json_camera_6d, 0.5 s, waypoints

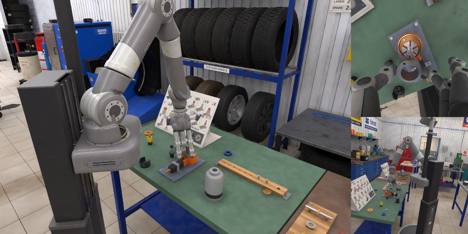R 24 141 1257, 2 91 41, 24 39 -89, 53, tips 0 -40 176, 30 100 175, 0 37 178, -30 99 175. Base. Camera 752, -2 -91 -40
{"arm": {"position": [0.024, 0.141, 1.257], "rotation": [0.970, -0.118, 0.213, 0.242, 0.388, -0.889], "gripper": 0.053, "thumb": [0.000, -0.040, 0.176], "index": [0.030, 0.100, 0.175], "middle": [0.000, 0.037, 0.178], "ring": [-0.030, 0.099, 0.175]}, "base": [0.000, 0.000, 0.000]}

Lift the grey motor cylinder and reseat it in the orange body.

{"arm": {"position": [0.023, 0.091, 1.237], "rotation": [0.963, -0.137, 0.231, 0.267, 0.384, -0.884], "gripper": 0.039, "thumb": [0.000, -0.024, 0.172], "index": [0.030, 0.099, 0.175], "middle": [0.000, 0.013, 0.172], "ring": [-0.030, 0.099, 0.175]}, "base": [0.000, 0.000, 0.000]}
